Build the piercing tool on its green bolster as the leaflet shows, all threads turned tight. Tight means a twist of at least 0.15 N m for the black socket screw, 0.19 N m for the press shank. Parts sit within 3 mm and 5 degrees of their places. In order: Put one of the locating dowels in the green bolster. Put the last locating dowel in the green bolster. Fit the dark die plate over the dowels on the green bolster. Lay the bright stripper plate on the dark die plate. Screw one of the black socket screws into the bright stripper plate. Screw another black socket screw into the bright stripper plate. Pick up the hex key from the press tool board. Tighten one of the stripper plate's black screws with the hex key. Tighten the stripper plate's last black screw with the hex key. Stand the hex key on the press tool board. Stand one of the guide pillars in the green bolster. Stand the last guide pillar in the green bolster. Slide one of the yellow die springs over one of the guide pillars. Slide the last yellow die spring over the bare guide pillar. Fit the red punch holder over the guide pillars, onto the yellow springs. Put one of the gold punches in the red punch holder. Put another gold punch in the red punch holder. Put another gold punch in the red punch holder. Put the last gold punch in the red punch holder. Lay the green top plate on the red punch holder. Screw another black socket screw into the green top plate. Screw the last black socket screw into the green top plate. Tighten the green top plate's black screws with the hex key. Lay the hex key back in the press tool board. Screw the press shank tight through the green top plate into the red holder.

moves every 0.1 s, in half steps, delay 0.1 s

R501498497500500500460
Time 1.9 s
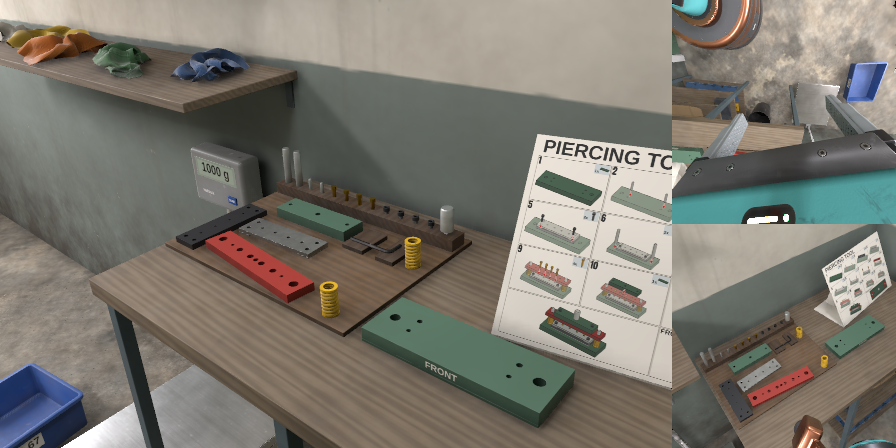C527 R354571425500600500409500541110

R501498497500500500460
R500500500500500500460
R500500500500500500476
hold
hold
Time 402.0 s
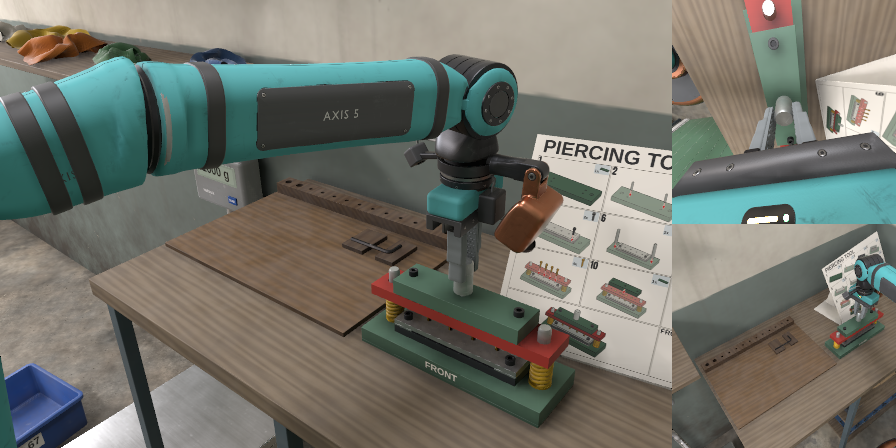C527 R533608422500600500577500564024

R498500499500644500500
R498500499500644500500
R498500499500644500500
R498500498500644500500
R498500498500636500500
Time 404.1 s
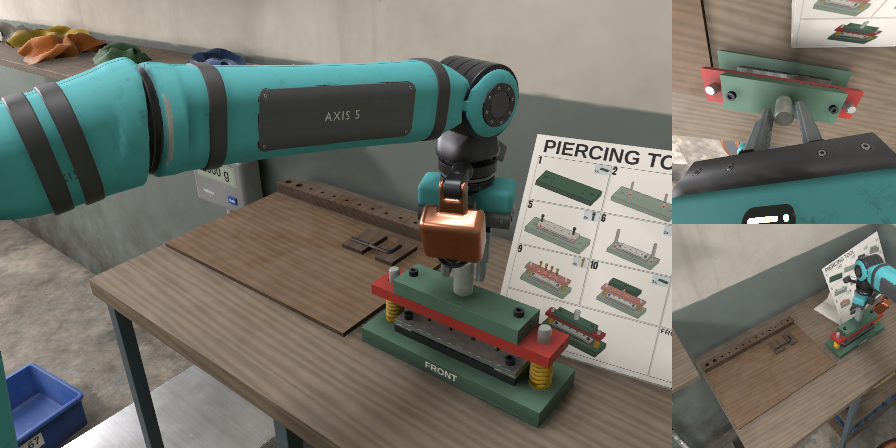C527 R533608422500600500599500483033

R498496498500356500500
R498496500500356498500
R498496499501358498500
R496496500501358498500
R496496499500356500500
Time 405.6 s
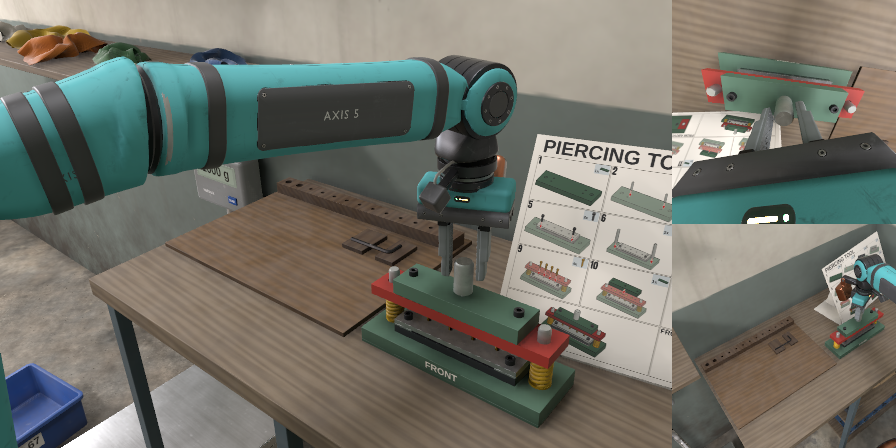C527 R533608422500600500402500518033

R498496500500356500500
R498498500500356500500
R498498499500358500500
R497498498500358500500
R496496499500358500500
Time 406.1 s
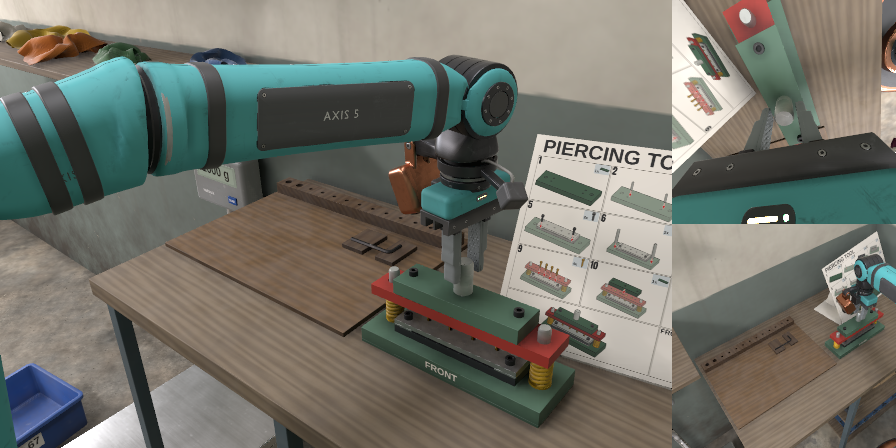C527 R533608422500600500435500424033

R497496499500356500500
R497496499500356500500
R498498498500382500500
R498498498500426500500
R498498500
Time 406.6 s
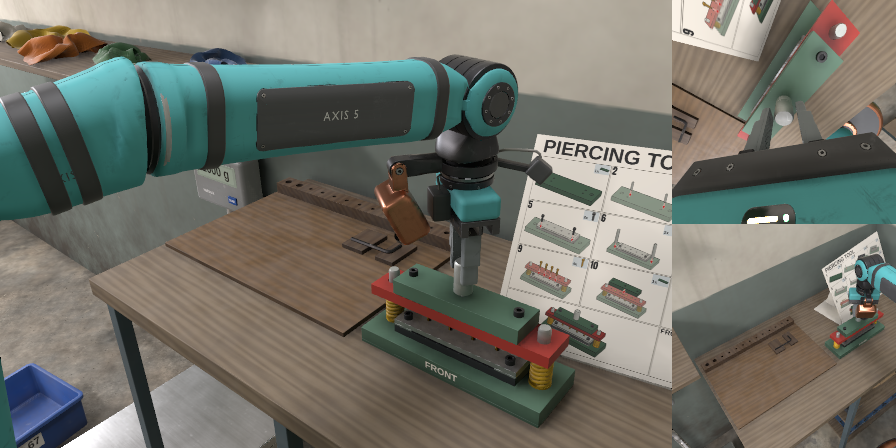C527 R533608422500600501526501403033

hold
R498496499500498500467
hold
hold
hold
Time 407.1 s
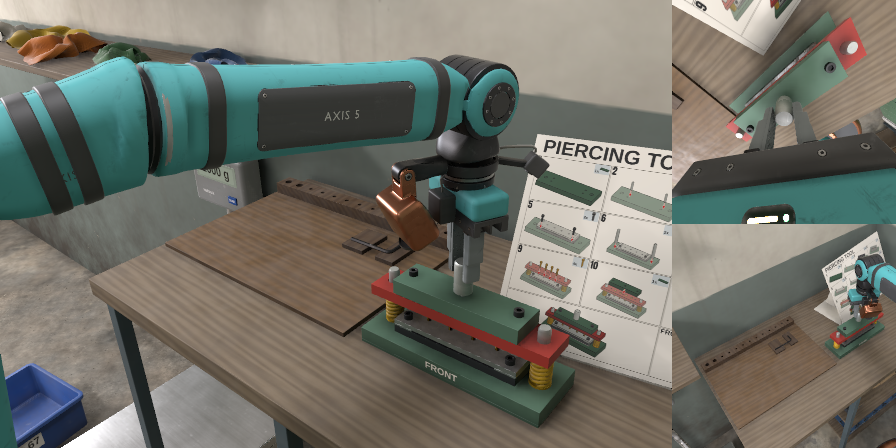C527 R533608422500600500534501406024

R496496499500526500500
R496498499500570500500
R496498499500610500500
R498498500500632500500
R498498500500640500500
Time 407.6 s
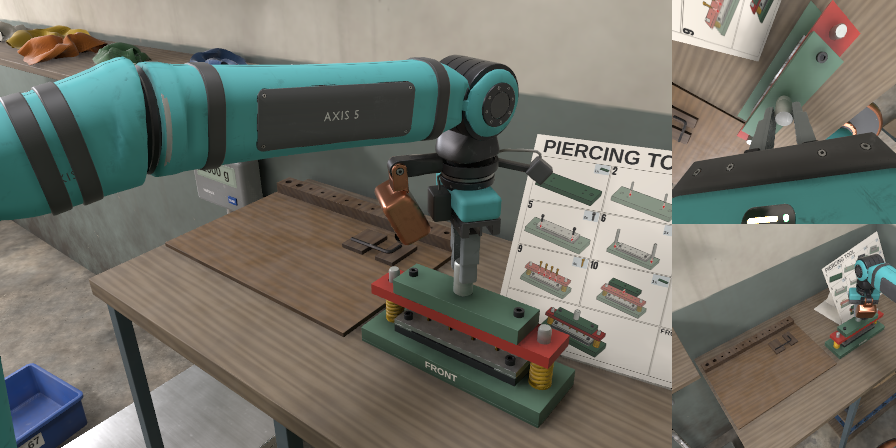C527 R533608422500600501494501400024

R498498498500642500500
R497498499500644500500
R497498499500644500500
R497498500500644500500
R497498498500644500500
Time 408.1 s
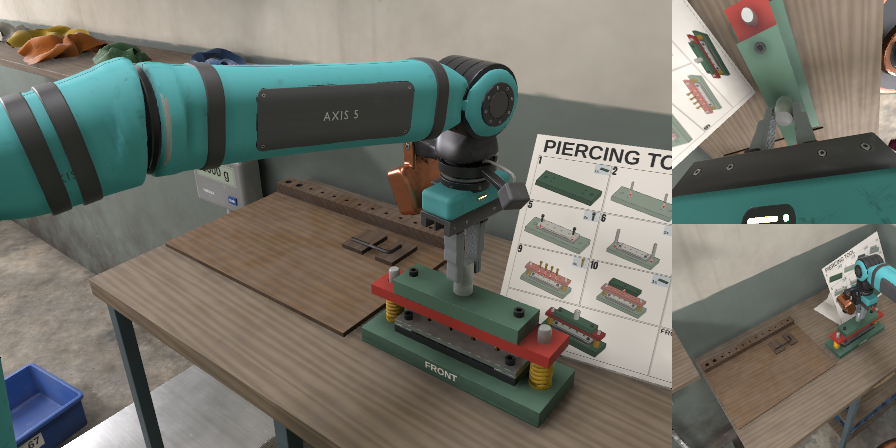C527 R533608422500600500411500455024

R496498499500642500500
R496498499500642500500
R498498498500642500500
R498498499500644500500
R497498499500644500500
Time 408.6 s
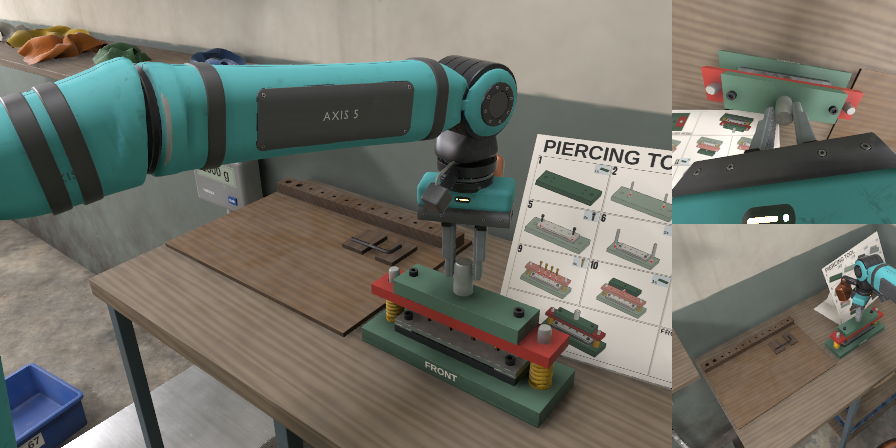C527 R533608422500600500416500554024

R497498500500644500500
R497498500500644500500
R496498498502644501500
R496498499502644501500
R498498500500642500500
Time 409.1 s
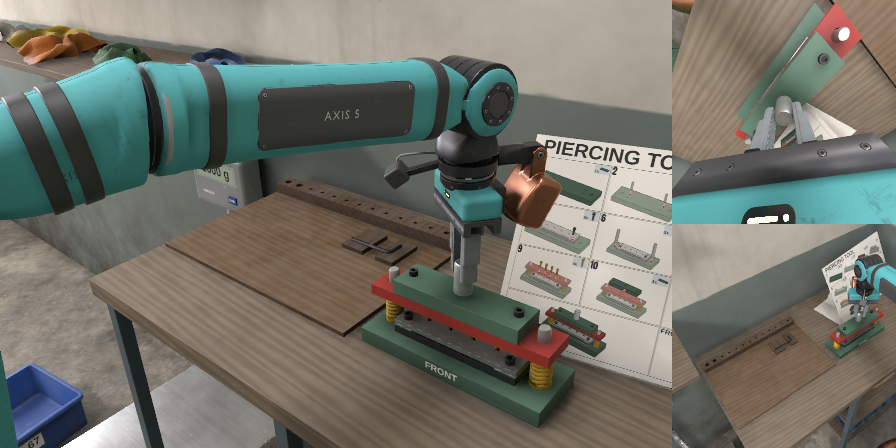C527 R533608422500600500505500600024

R498498498500642500500
R497498499500644500500
R497498499500644500500
R497498500500644500500
R498498499500642500500
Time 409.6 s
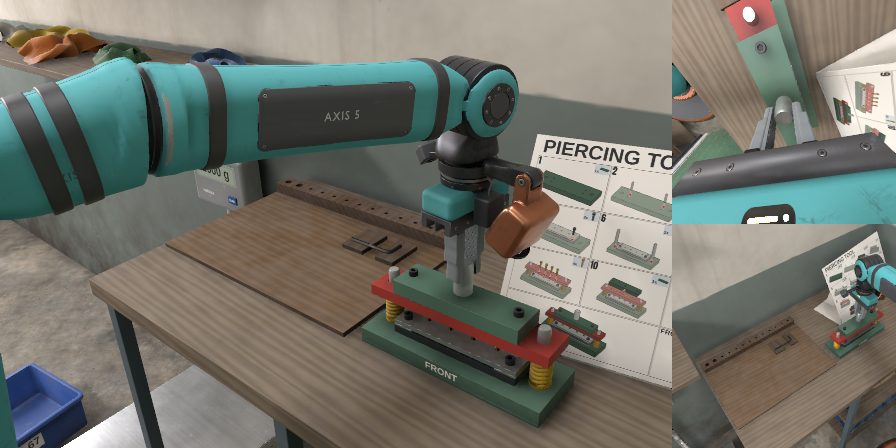C527 R533608422500600500589500546024

R498498499500644500500
R498498500500644500500
R498498498500644500500
R498498499500618500500
R497498499500574500500
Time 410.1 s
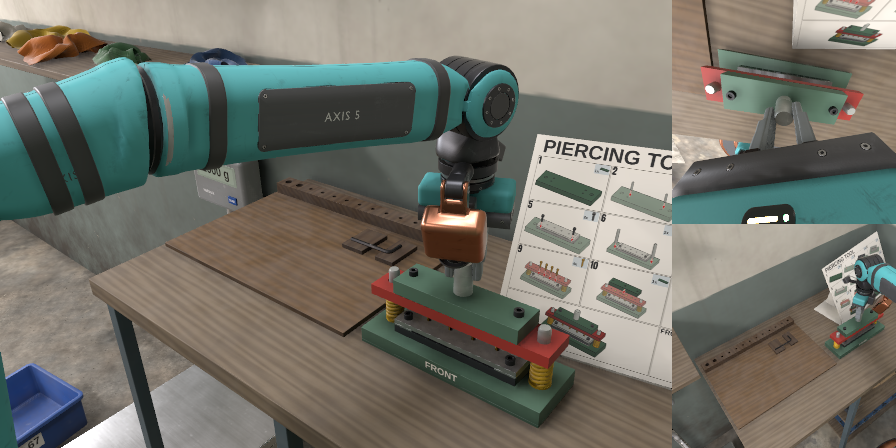C527 R533608422500600500585500447024

hold
hold
hold
hold
R497496500500500500510
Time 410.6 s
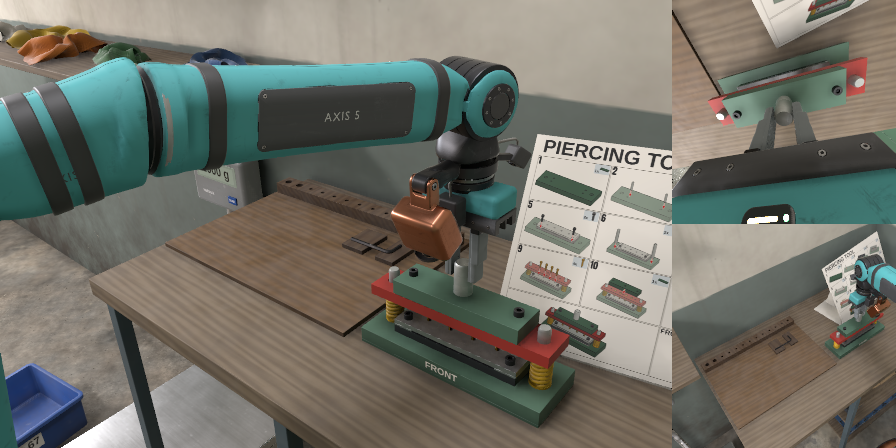C527 R533608422500600500571500430024

R497496500500500500509
hold
R497498497
R497498497500492500500
R497498497500454500500
R497496500500410500500
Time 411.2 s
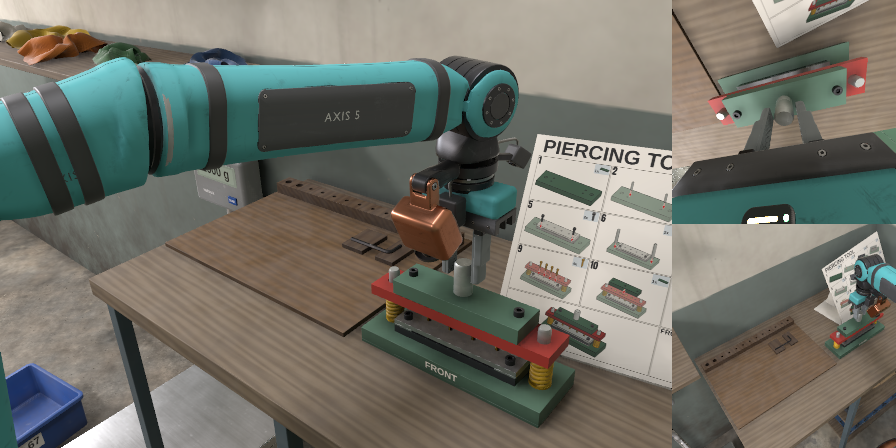C527 R533608422500600500573500432033

R497496500500376500500
R497496499500362500500
R497498499501358497500
R498498498502356498500
R498498498500356498500
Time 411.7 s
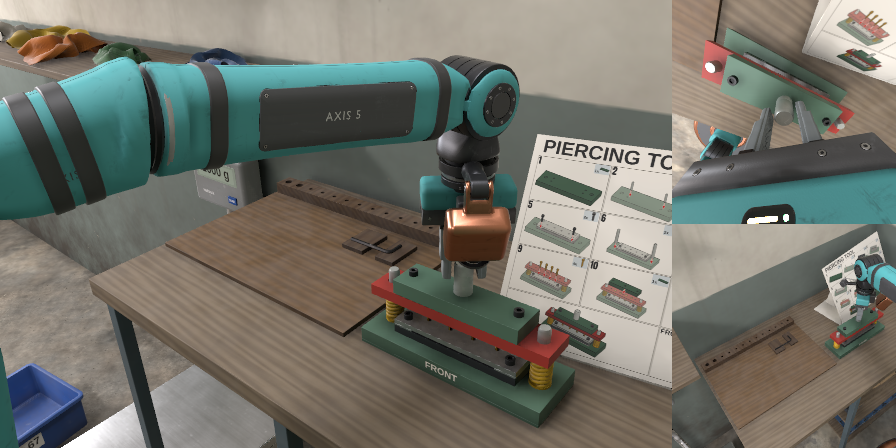C527 R533608422499600500599500514033

R498496500500356500500
R498498499500356500500
R497498500500358500500
R496496498502358499500
R497496499502358499500
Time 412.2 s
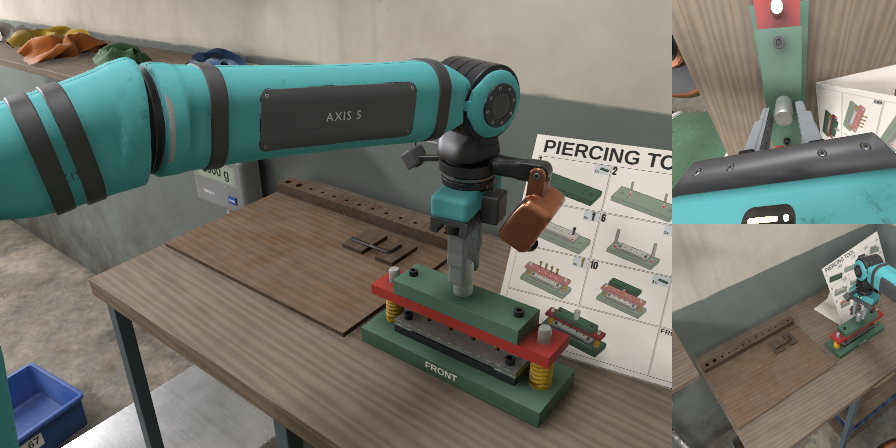C527 R533608422499600500537501593033

R498496499500356500500
R498498498500356498500
R498498500500356498500
R496496499500356500500
R497496498500358500500
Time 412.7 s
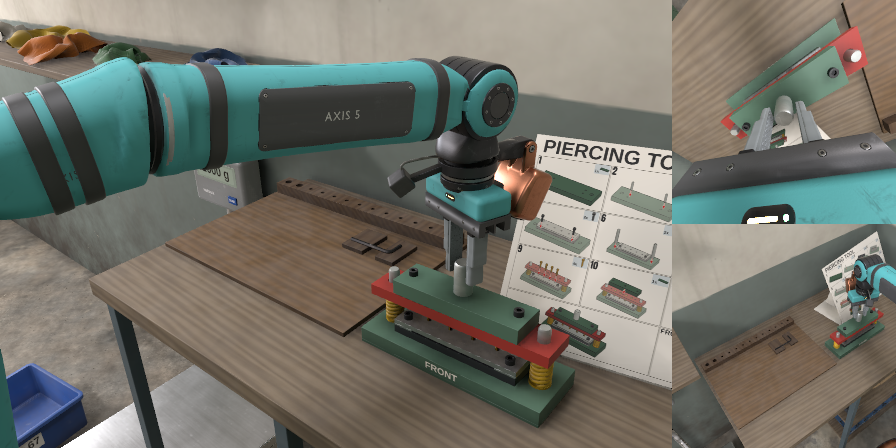C527 R533608422500600500439500579033

R499498499500358500500
R497498499500358500500
R497498499500356500500
R498498498500356500500
R498496498500356500500
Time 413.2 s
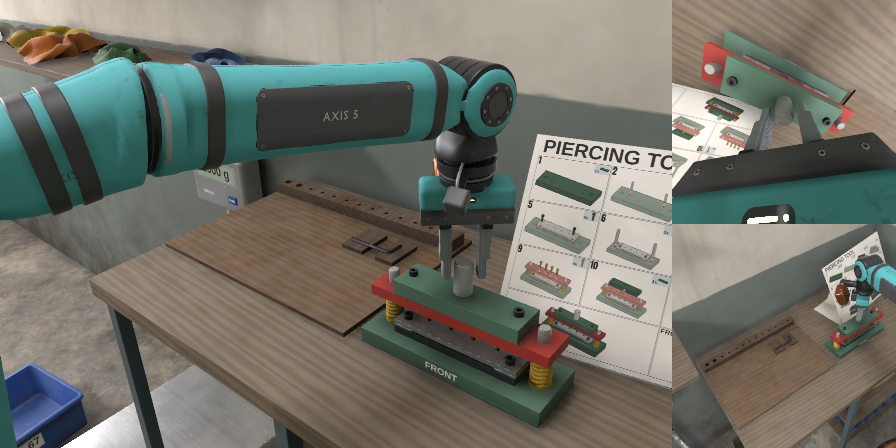C527 R533608422501600500401501487033

R498496500500356500500
R498498499499358502500
R497498500499358502500
R497498500500358500500
R497496499500356500500
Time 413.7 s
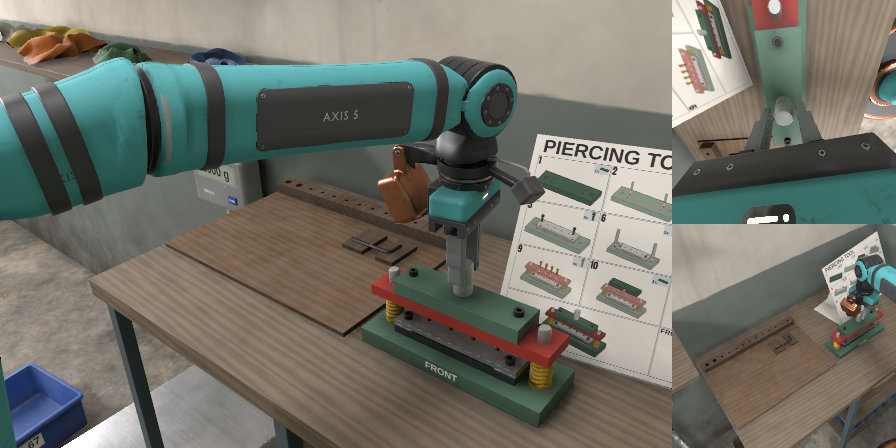C527 R533608422500600500461500408033

R498496499500364500500
R498498498500402500500
R498498500
hold
R498496499500496500467
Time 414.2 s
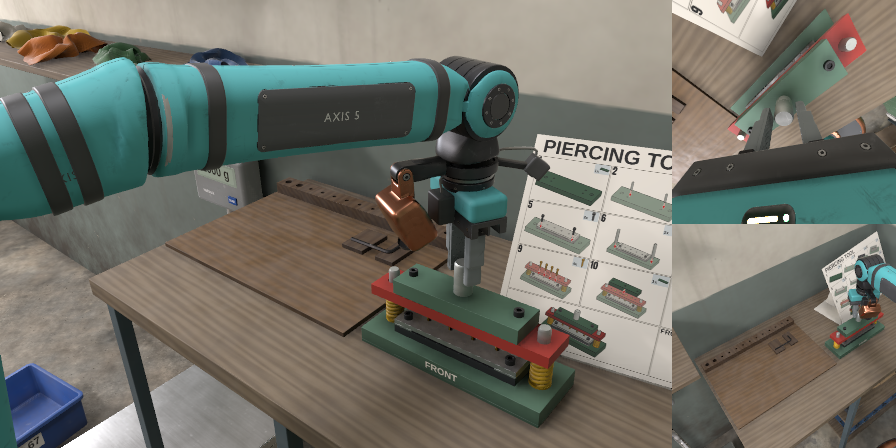C527 R533608422500600500533501406033

hold
hold
hold
R496498499500508500500
R496498499500546500500
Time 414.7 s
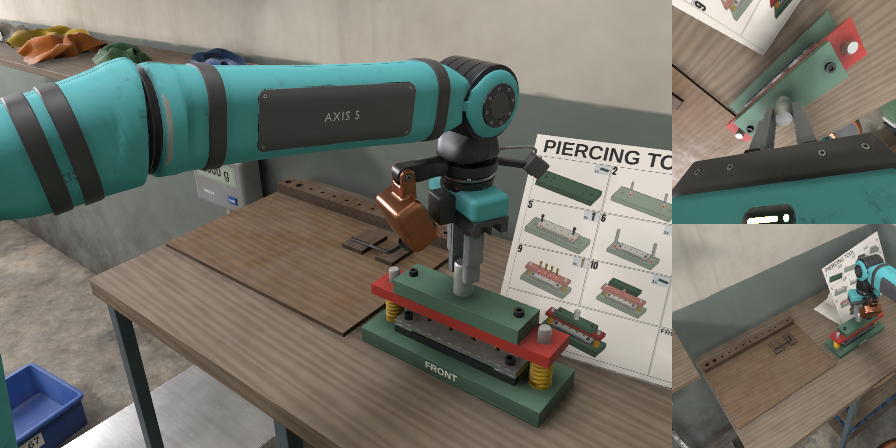C527 R533608422500600500533500406024

R496498499500590500500
R496498499500624500500
R498498500500638500500
R498498498500642500500
R498498499500644500500
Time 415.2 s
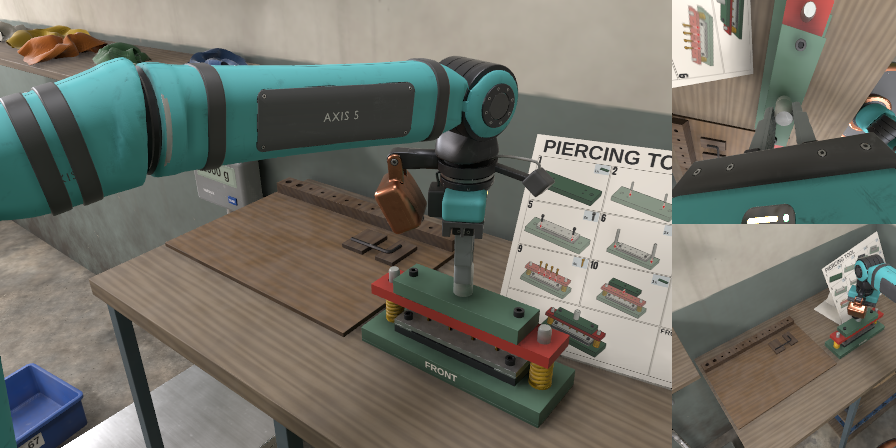C527 R533608422500600500454500411024

R497498499500644500500
R497498500500644500500
R496498499500642500500
R496498498500642500500
R496498499500642500500
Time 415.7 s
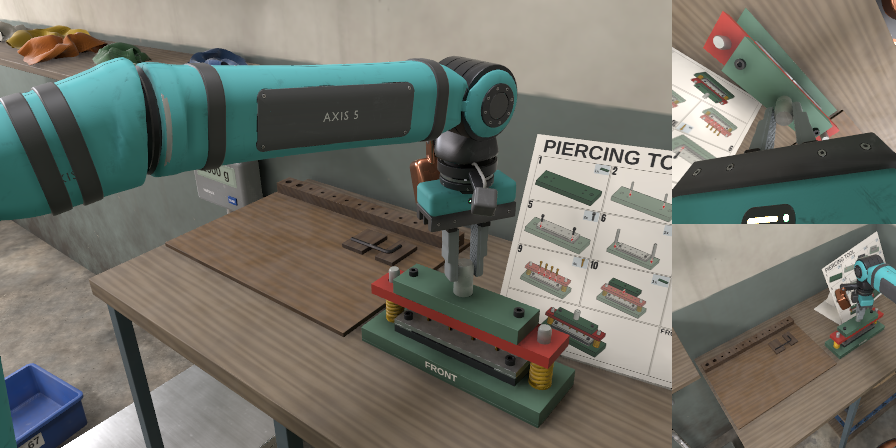C527 R533608422500600500400500494024

R498498500500644500500
R498498498500644500500
R497498499500644500500
R497498499500644500500
R497498500500644500500
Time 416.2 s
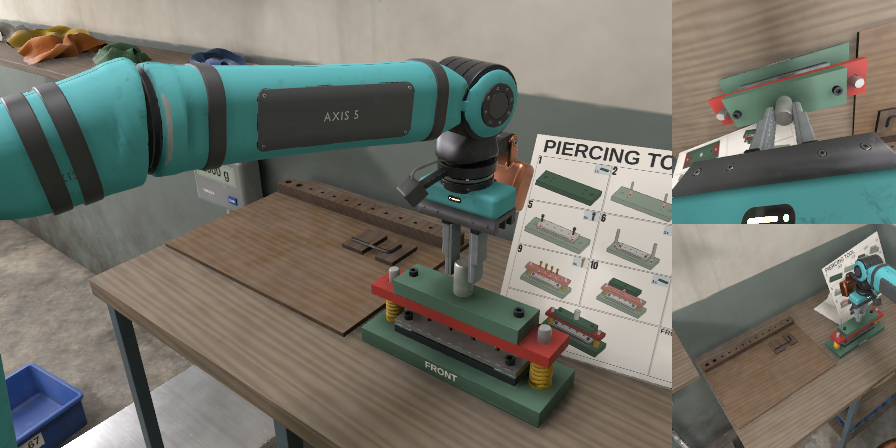C527 R533608422500600499445501584024

R498498499500644500500
R496498499500642500500
R496498499500642500500
R498498498502642500500
R498498499500644500500
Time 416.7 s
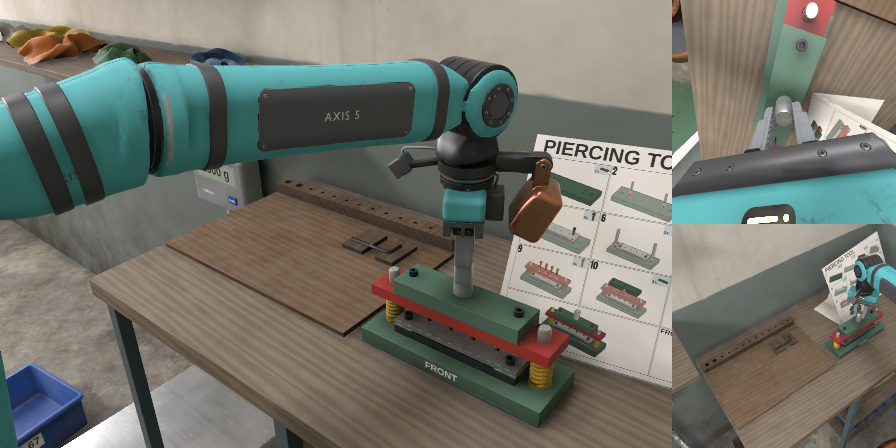C527 R533608422500600500544500590024

R497498499500644500500
R497498500500644500500
R497498500500644500500
R498498499500644500500
R498498499500644500500
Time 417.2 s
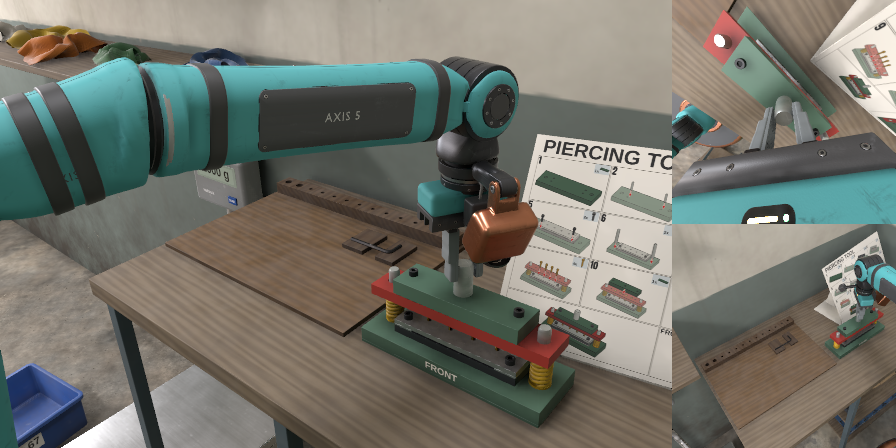C527 R533608422500600500600500506024

R498498498500642500500
R498498498500636500500
R497498499500596500500
R497498499500552500500
hold
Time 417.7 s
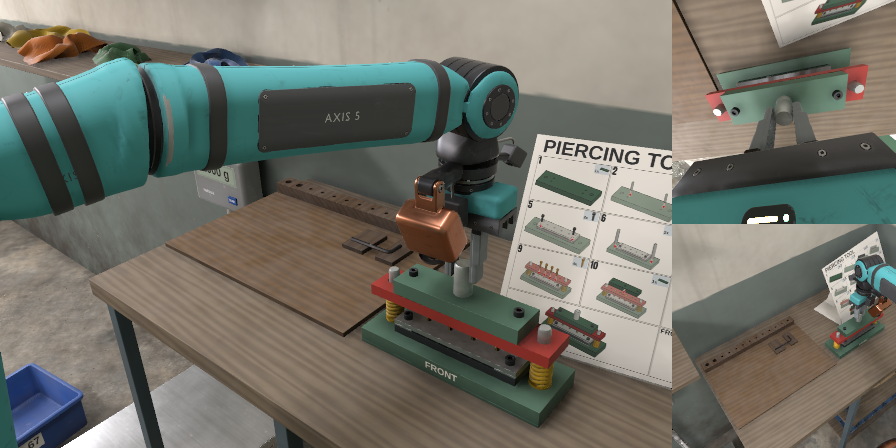C527 R533608422500600500573500431024

hold
hold
hold
R497498500500500500510
R497498500500500500509
hold
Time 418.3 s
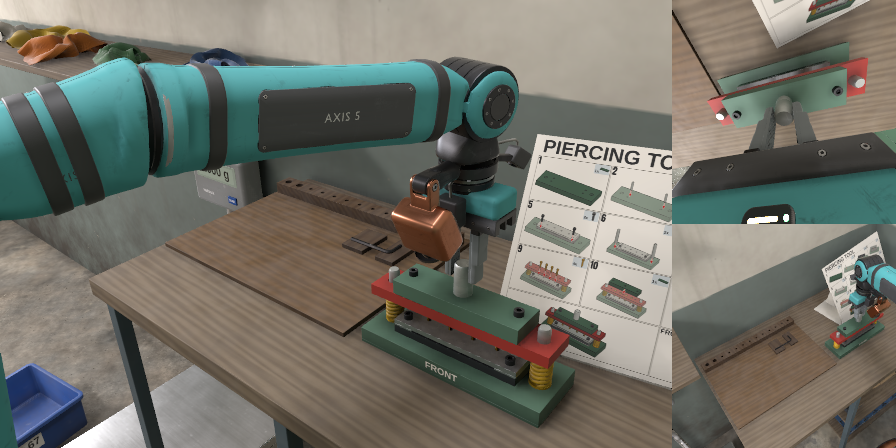C527 R533609422500600500571500430034

hold
R497496497500476500500
R497496497500432500500
R497496497500390500500
R497498500502366499500
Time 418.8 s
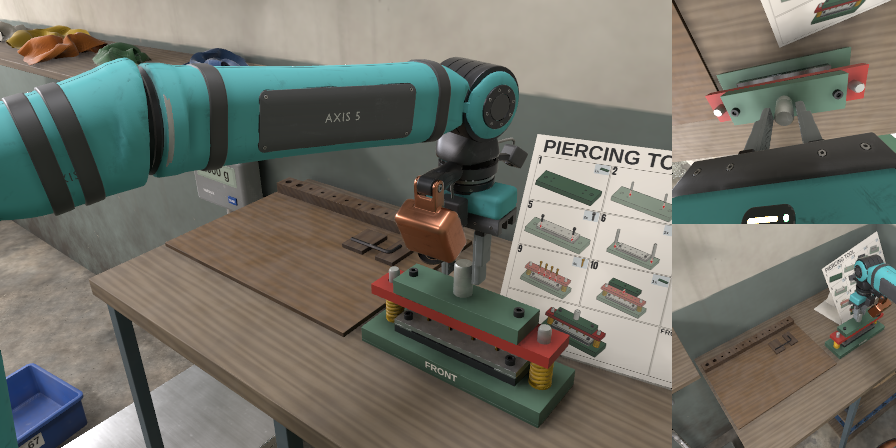C527 R533608422499600500585501447033

R497498499501360497500
R498498499499358498500
R498496498500358498500
R498496500500356500500
R498496499500356500500
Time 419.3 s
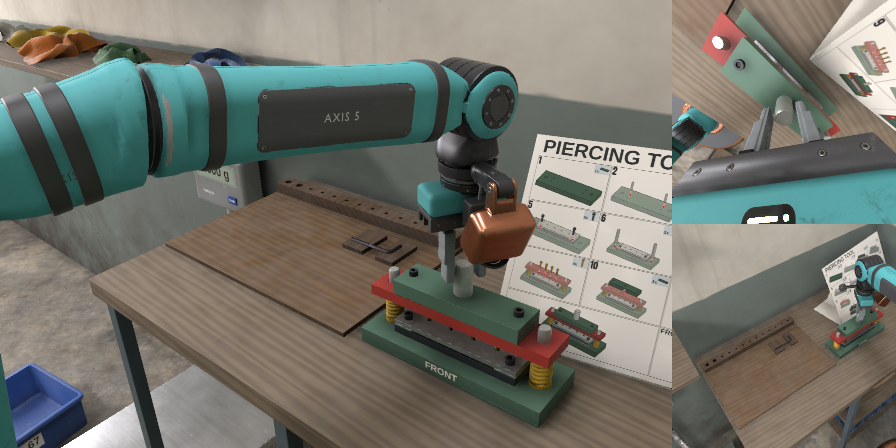C527 R533609422500600500590500544033

R497498501500356500500
R496498499501356499500
R497498499502356499500
R497496499502358499500
R498496498500358500500
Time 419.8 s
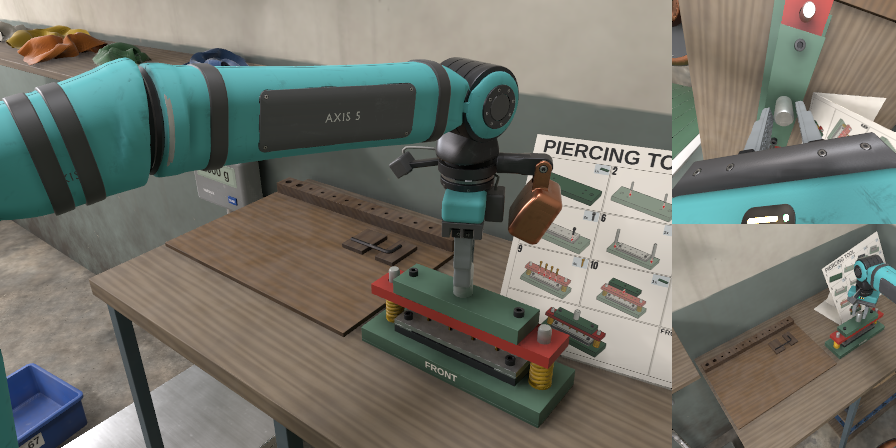C527 R533609422500600500507500600033

R498498498500358500500
R498498500500356498500
R498498499501356498500
R497496498500356500500
R496496498500358500500
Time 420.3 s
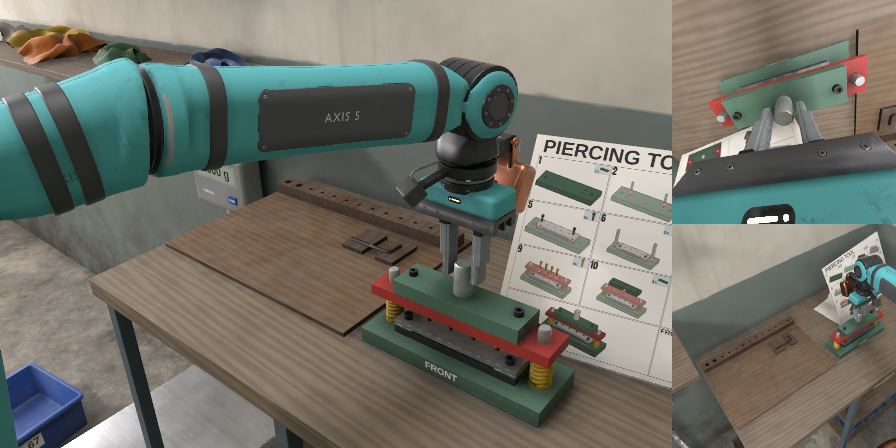C527 R533609422500600500417500556033

R497496499500358500500
R498498501500356500500
R498498500500356500500
R498498500500356500500
R498498499500358500500
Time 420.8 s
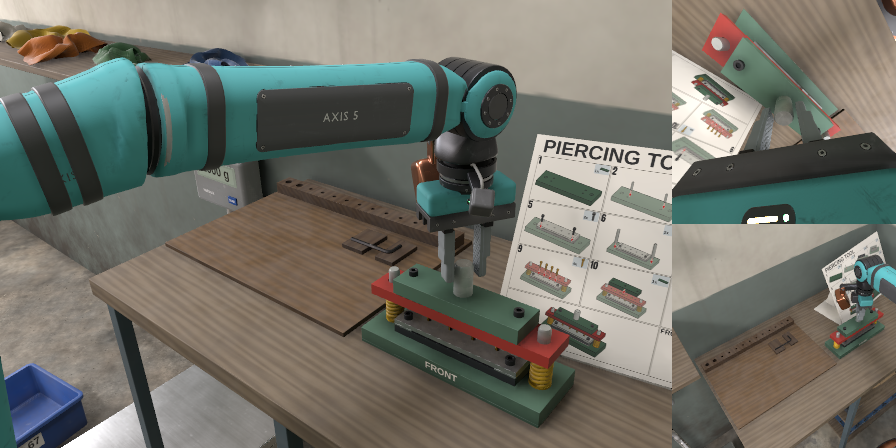C527 R533609422500600500410500457033

R497496498500358500500
R497498497500358500500
R496498498500356500500
R497498499498356501500
R498496500498382500500
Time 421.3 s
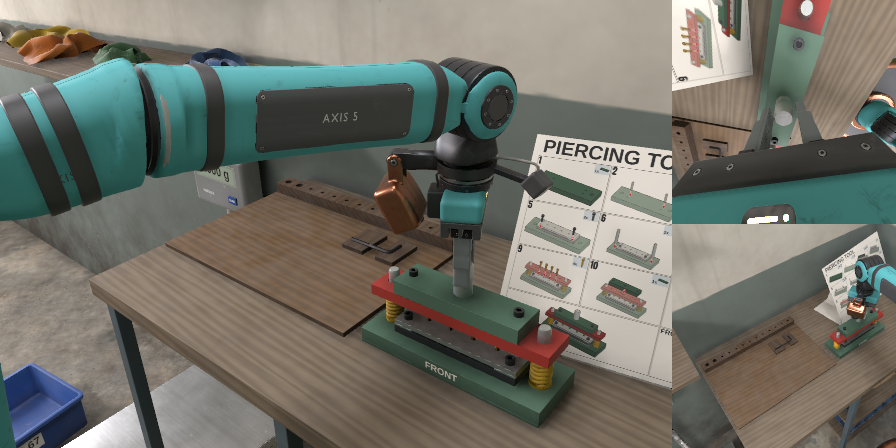C527 R533609422500600501492501400033

R498496500500426500500
hold
hold
R498498499500498500467
hold
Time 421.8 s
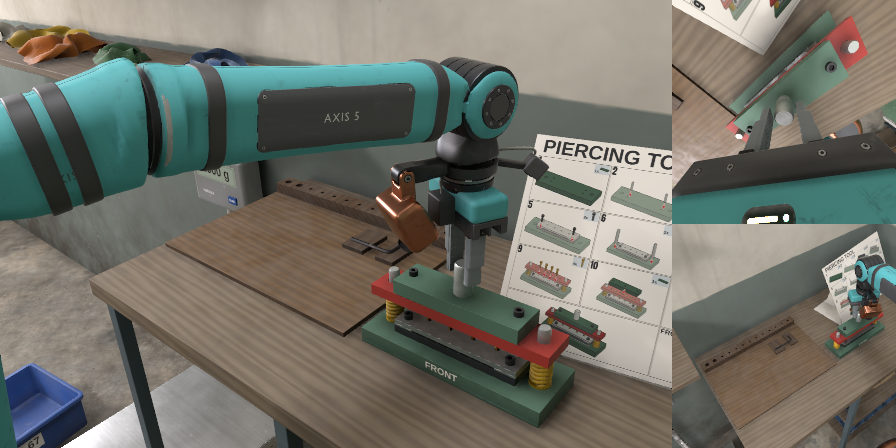C527 R533608422500600501534501406029

R498498499
hold
R498498499500526500500
R498498499500570500500
R498498499500610500500
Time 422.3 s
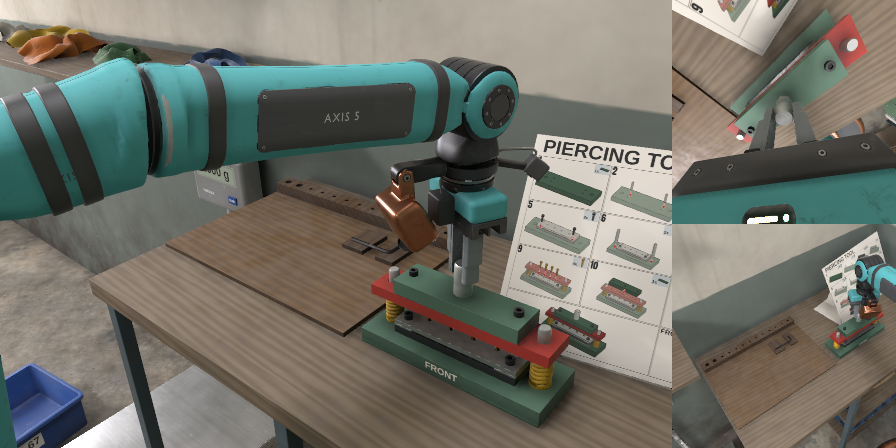C527 R533608422500600500521501402024

R498498500500632500500
R498498498500640500500
R498498498500642500500
R497498499500644500500
R497498499500644500500
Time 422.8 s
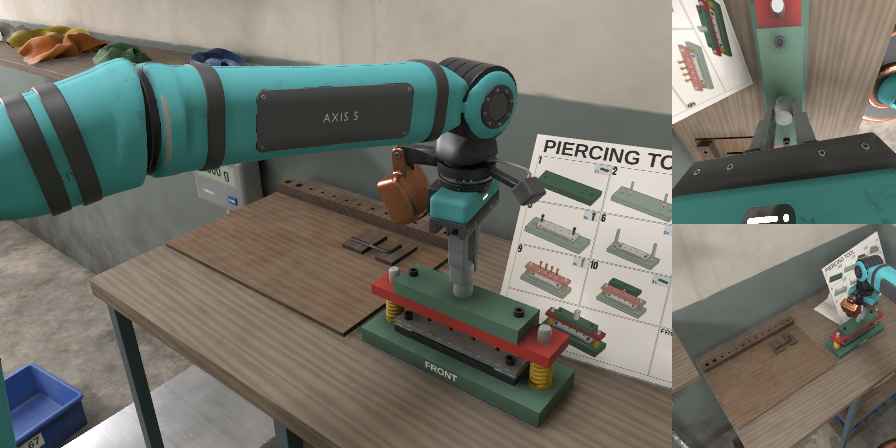C527 R533609422500600500429500429024

R499498499500644500500
R497498498500642500500
R496498499500642500500
R496498497500644500500
R498498498500644500500
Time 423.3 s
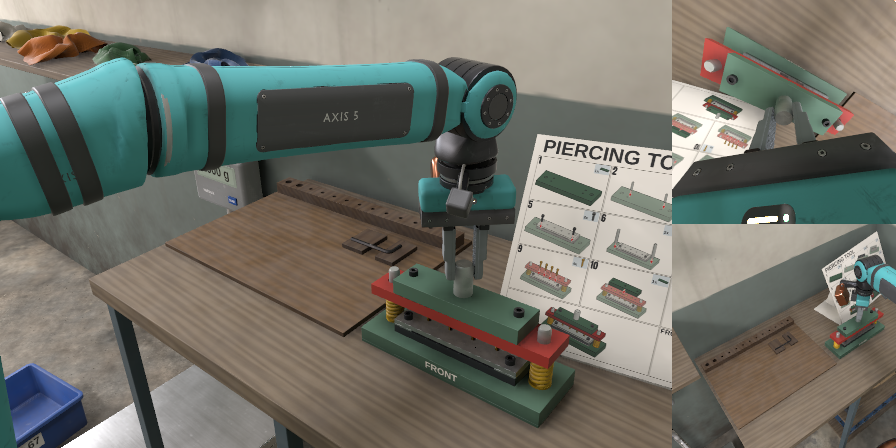C527 R533609422500600500403501525024

R498498499500644500500
R497498499501644502500
R496498498500644500500
R496498499500642500500
R496498498500642500500
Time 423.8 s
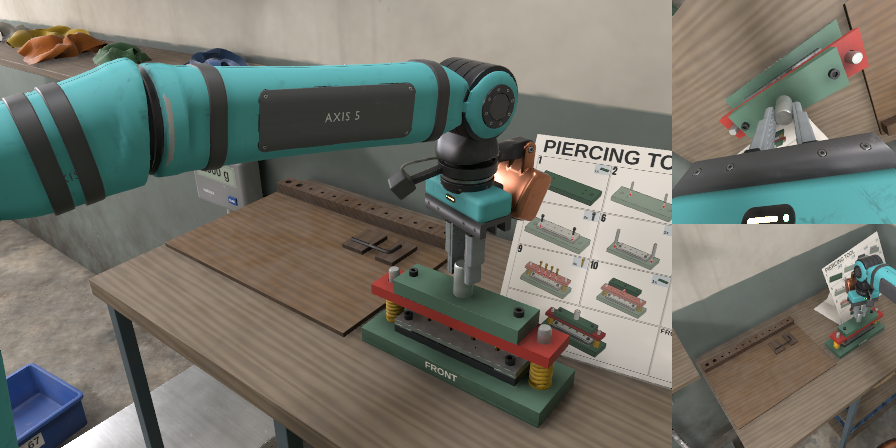C527 R533609422500600500474500596024

R496498499500642500500
R496498500500644500500
R496498499500644500500
R497498499500644500500
R497498499500644500500
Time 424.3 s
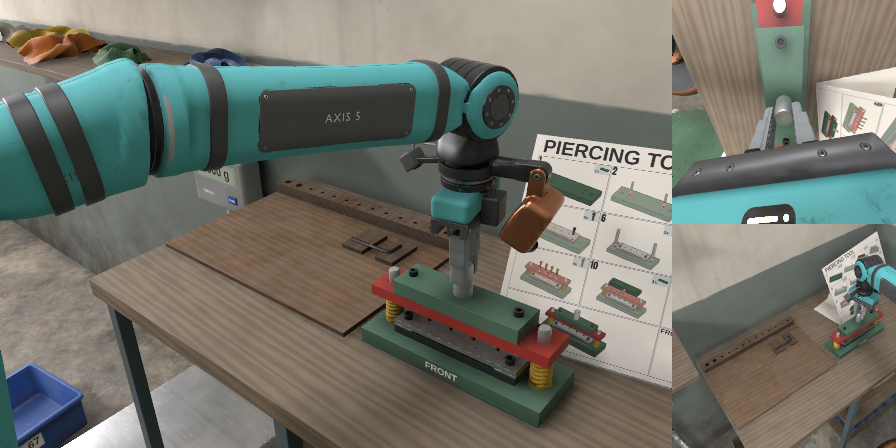C527 R533609422500600500570500571024

R497498500500644500500
R497498501500644500500
R498498499500642500500
R498498500500642500500
R498498500500642500500
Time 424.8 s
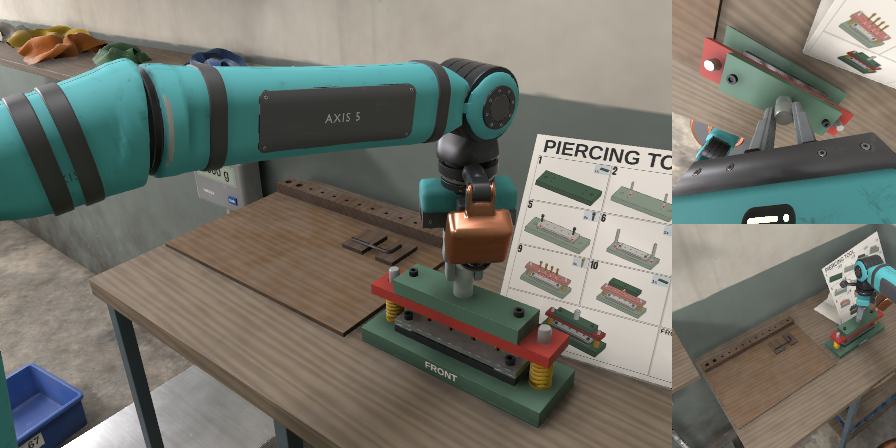C527 R533609422500600500597500476024

R498498500500618500500
R497498499500574500500
R497498500500534500500
hold
hold
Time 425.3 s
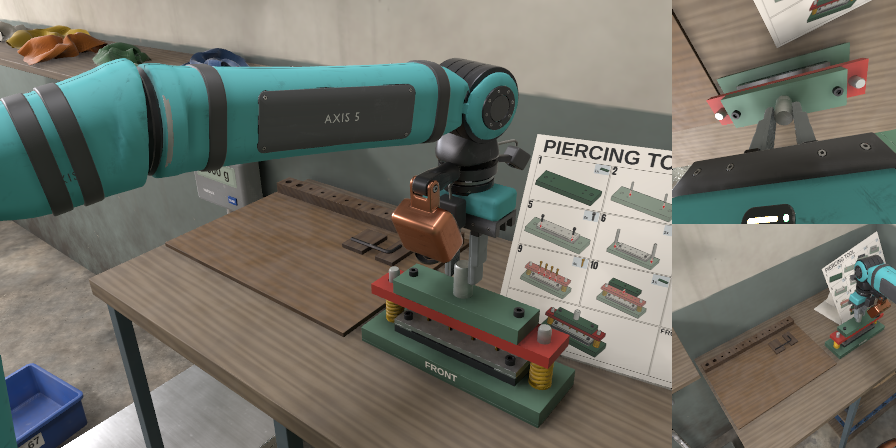C527 R533609422500600500571500430024

hold
R497498500500500500510
R497498500500500500509
hold
hold
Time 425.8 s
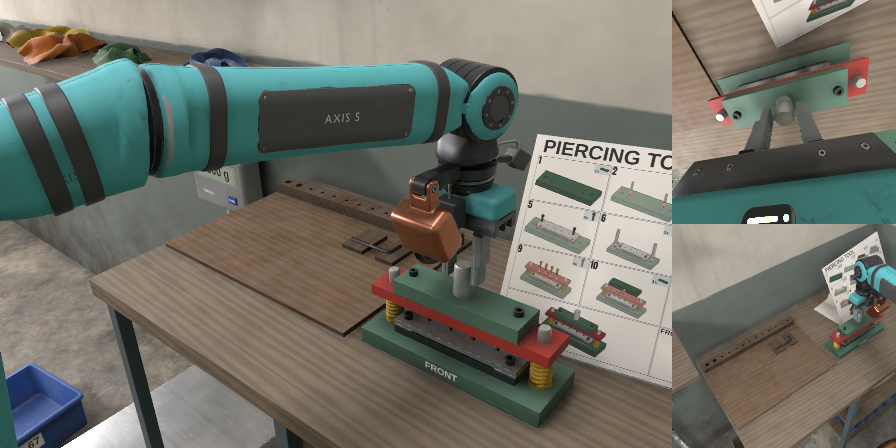C527 R533609422500600500571500430033

R497496497500494500500
R499496499500458500500
R499496499500418500500
R497498500502388499500
R497498499502376499500
R497498499499374498500
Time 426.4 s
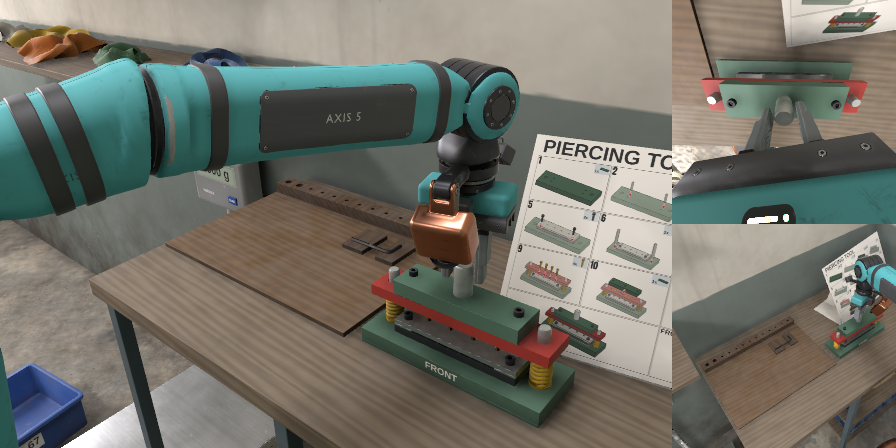C527 R533609422499600500595501468033

R498498499500372498500
R498498498500372498500
R496496499500372500500
R496496499500372500500
R498496499500372500500
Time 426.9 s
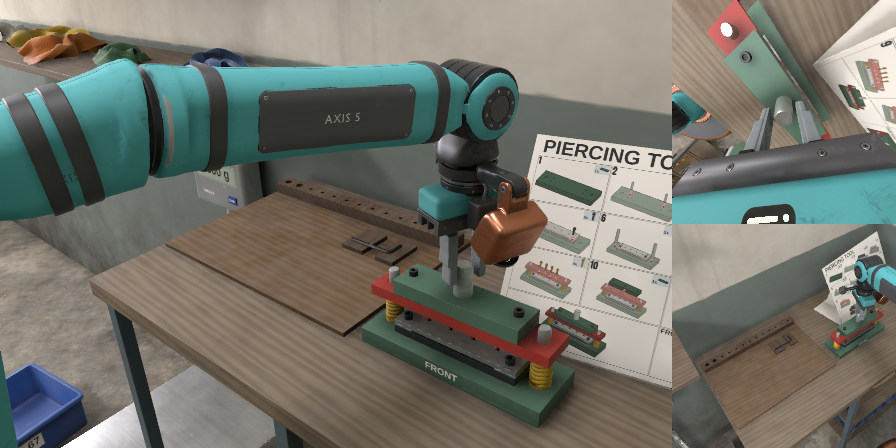C527 R533609422500600500582500557033

R498498499500372500500
R499498498502372499500
R497498499502372499500
R496496499502372499500
R496496499500372500500
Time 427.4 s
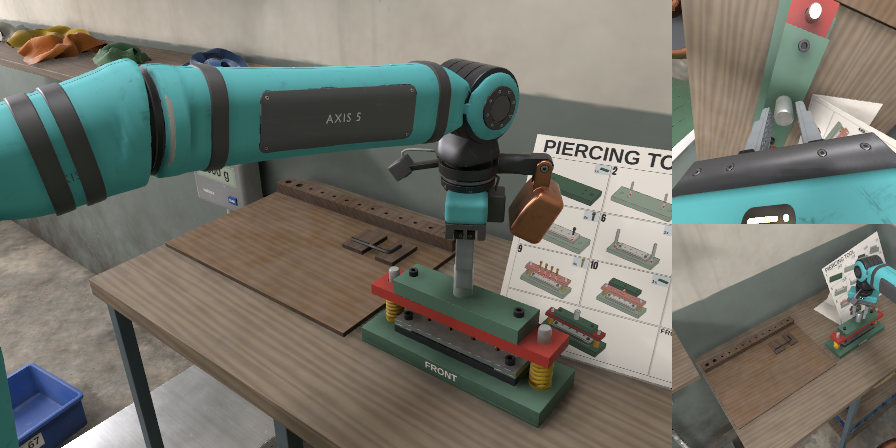C527 R533609422500600500503500600033

R498496498500378500500
R498498500500412500500
R498498499
hold
R498496499501496498467
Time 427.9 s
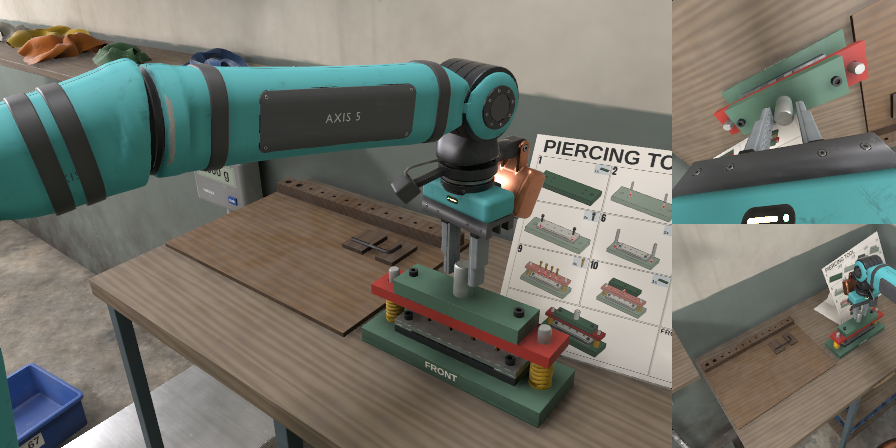C527 R533609422500600499441500581033

hold
hold
hold
R497496498500508500500
R497496498500542500500
R497496498500582500500
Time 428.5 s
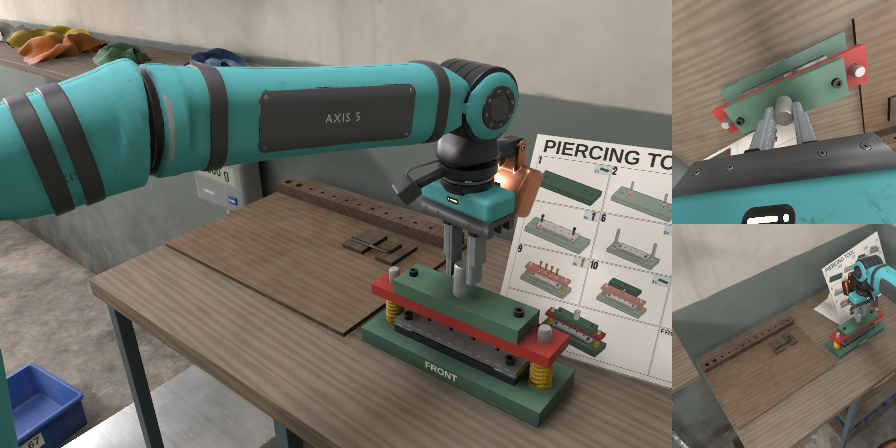C527 R533609422500600500442500582024

R497496498500612500500
R496496498500624500500
R496496499500626500500
R498496500500628500500
R498496500500628500500
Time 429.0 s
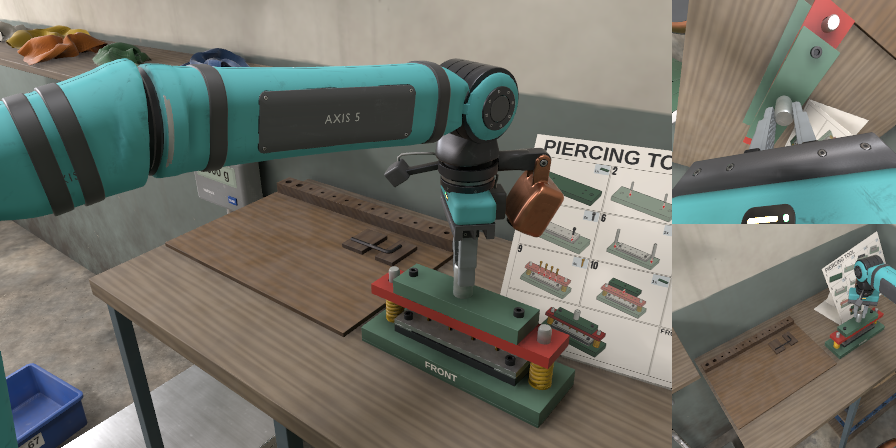C527 R533609422500600500519500598024

R498496499500628500500
R497496499500628500500
R497496500500628500500
R497496500500628500500
R498496499500628500500
